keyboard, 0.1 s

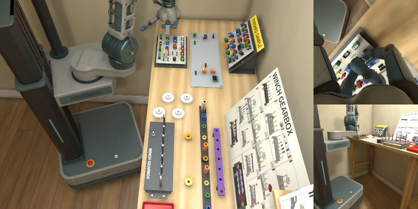R 48 872 1085, 0 100 0, 100 0 -7, 84, tips 0 -126 136, 16 0 156, 0 -23 110, -16 0 156. Base. Camera 1725, -1 81 59, 100 1 0

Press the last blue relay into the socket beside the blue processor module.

> f2
